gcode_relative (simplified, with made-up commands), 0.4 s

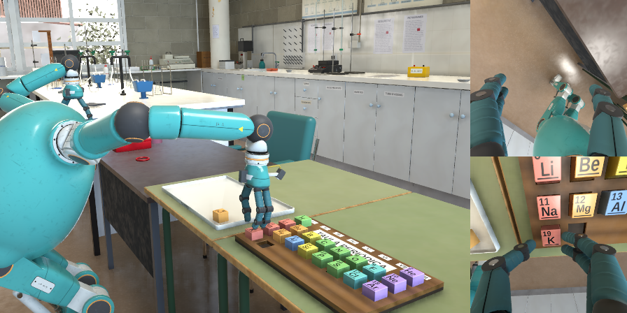R 406 -640 826, -9 0 -100, -6 -100 1, 40, tips 0 -29 146, 12 28 146, -12 28 146. L 221 462 979, -1 1 -100, 69 -72 -1, 126, tips 0 75 145, 12 -74 147, -12 -74 147. Base. Camera -196 -1556 1251, 50 83 -23, 85 -52 -2

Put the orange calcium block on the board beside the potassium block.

T1 G91 G1 X1.1 Y70.4 Z16.9 A0.2 B-1.9 C2.3 S44.8
